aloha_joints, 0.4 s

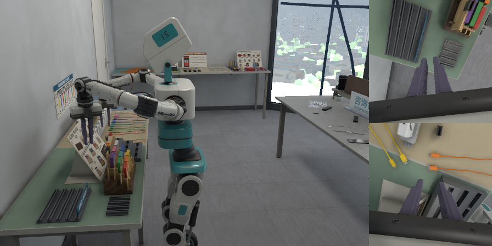R joints 108 62 -116 88 -75 79 -80, 479 -379 157, -2 11 -99, -98 -21 0, 34. L joints 127 61 -110 93 108 -101 -35, 451 370 322, 1 -1 -100, -91 -42 -1, 14. Torso joints 393. Base. Camera 157 1817 864, -9 -95 -31, -100 10 0
[2.222, 1.068, -1.924, 1.620, 1.887, -1.766, -0.610, 0.11, 1.890, 1.086, -2.024, 1.541, -1.305, 1.385, -1.389, 0.26, 0.393, 0.000, 0.000, 0.000]

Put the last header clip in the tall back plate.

[2.222, 1.068, -1.924, 1.619, 1.886, -1.766, -0.610, 0.11, 1.833, 1.097, -2.085, 1.336, -1.370, 1.334, -1.638, 0.26, 0.393, 0.000, 0.000, 0.000]
